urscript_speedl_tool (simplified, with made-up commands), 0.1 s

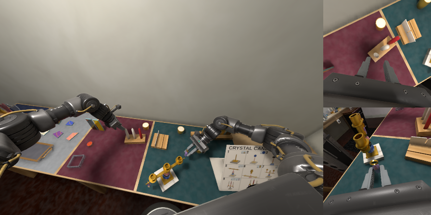R 165 675 305, -71 60 -38, -43 6 90, 18. L -276 598 453, 26 94 22, 65 0 -76, 38. Base. Camera 1618, 0 68 73, 100 0 0

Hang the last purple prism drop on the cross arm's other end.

right: speedl(in_tool([-0.001, -0.048, 0.088, 0.10, -0.14, -0.20]), a=5)
right: rq_move(223)
left: speedl(in_tool([0.000, 0.000, 0.000, 0.00, 0.00, 0.00]), a=5)
left: rq_move(168)
set_base([0.000, 0.000, 0.00])
